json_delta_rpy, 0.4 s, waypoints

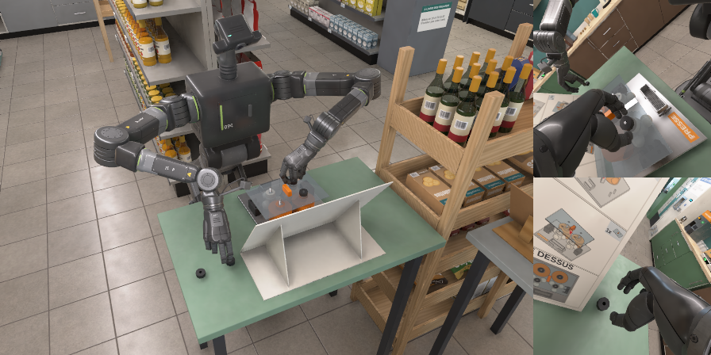R 542 -257 68, 0 0 -100, 97 -25 0, 44, tips 15 17 124, 24 77 125, 6 77 125, -10 40 66, -21 39 59. L 379 75 105, 0 1 -100, 9 100 1, 32, tips 15 -23 124, 23 -70 125, 7 -71 125, -10 -40 62, -21 -40 56. Base. Camera 1319 -508 992, -70 35 -63, 46 89 -1

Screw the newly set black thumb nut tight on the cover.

{"right": {"position": {"x": 0.4, "y": 0.0, "z": -0.2}, "thumb": {"thumb_x": 0.1, "thumb_y": 0.3, "thumb_z": 0.0}, "index": {"index_x": 0.0, "index_y": -0.4, "index_z": 0.0}, "middle": {"middle_x": 0.0, "middle_y": -0.4, "middle_z": 0.0}, "ring": {"ring_x": 0.0, "ring_y": 0.0, "ring_z": 0.1}, "little": {"little_x": -0.6, "little_y": 0.0, "little_z": -0.8}}, "left": {"position": {"x": -1.3, "y": -0.9, "z": 0.5}, "rotation": {"roll": -0.2, "pitch": -0.1, "yaw": 36.3}, "thumb": {"thumb_x": 0.1, "thumb_y": 0.0, "thumb_z": 0.0}, "index": {"index_x": 0.0, "index_y": 0.2, "index_z": 0.0}, "middle": {"middle_x": 0.0, "middle_y": -0.1, "middle_z": 0.0}, "ring": {"ring_x": 0.0, "ring_y": 0.0, "ring_z": 3.1}, "little": {"little_x": 0.4, "little_y": 0.4, "little_z": 2.9}}}
